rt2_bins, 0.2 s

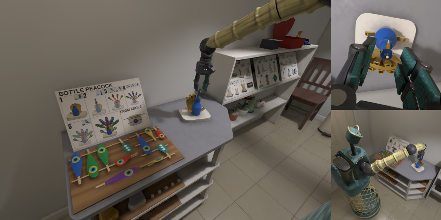R 857 -433 1004, -2 1 -100, 35 94 1, 42. Base. Camera 204 158 1376, 74 -40 -54, -45 -89 4

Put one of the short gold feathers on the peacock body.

0 127 131 151 128 128 141 160 128 128 128
